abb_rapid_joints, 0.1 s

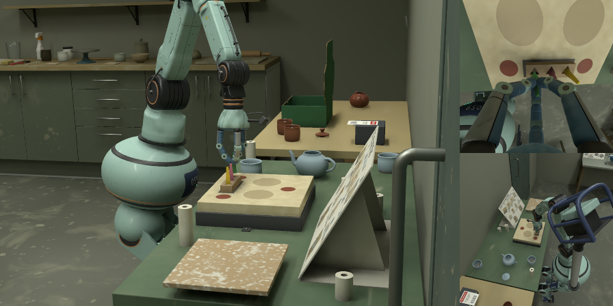R joints 42 9 127 4 32 76, 253 -270 900, 0 -11 -99, -50 -86 10, 1, tips 0 -8 146, 7 4 146, -9 5 146. Torso joints 214. Base. Camera 681 -2031 1362, -24 94 -24, 97 24 -3
MoveAbsJ [42.0,8.8,127.1,3.5,32.5,75.6], vmax, fine, tool0;
g_MoveTo 1.4;
Set_thumb [0.0,-8.4,145.9];
Set_index [6.9,4.0,146.2];
Set_middle [-8.6,4.5,146.1];
Set_torso [213.5];
Set_base [0.0,0.0,0.0];

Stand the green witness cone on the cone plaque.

MoveAbsJ [41.6,9.0,126.9,2.4,32.5,77.0], vmax, fine, tool0;
g_MoveTo 0.0;
Set_thumb [0.0,-0.4,141.9];
Set_index [-3.1,-1.9,140.4];
Set_middle [2.2,-1.5,140.0];
